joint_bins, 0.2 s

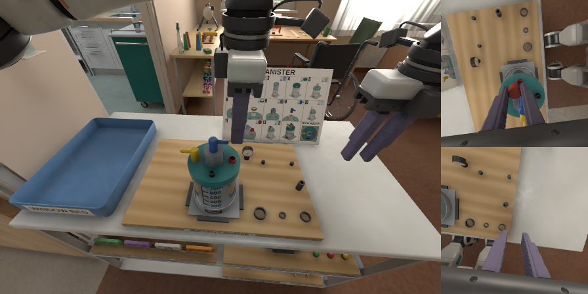R joints 107 59 -84 109 -74 106 -125, 405 -278 245, 0 0 -100, -3 -100 0, 29. L joints 114 8 -89 81 113 -97 -15, 427 -19 276, 1 0 -100, -100 1 -1, 24. Torso joints 334. Base. Head 3 45. Camera 150 4 506, 71 3 -71, 5 -100 0

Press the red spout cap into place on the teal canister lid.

128 129 128 129 128 128 128 57 123 131 121 145 125 141 138 0 128 128 128 128 128 128
